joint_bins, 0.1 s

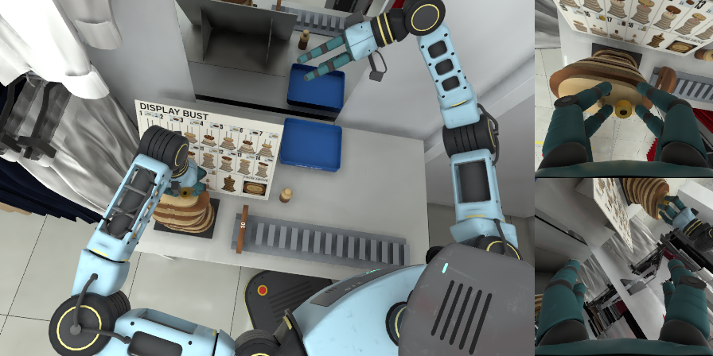R joints 85 33 -47 75 101 -84 -73, 585 -84 475, 23 74 -64, -52 65 56, 112, tips 19 -66 131, 19 66 131, -19 66 131, -19 -66 131. L joints 93 60 -84 103 94 -98 116, 471 273 273, -1 0 -100, -30 -95 0, 31, tips 18 24 131, 19 -23 131, -19 -24 131, -19 24 131. Torso joints 732. Base. Camera 203 226 1006, 28 -20 -94, -35 -93 9

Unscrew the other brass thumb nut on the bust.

128 128 128 128 128 128 128 255 128 128 128 128 128 128 128 128 128 128 128 128 128 129 128 133 128 129 85 73 128 128 128 128 128 128 128 128 128 128 128 128 128 128 128 128
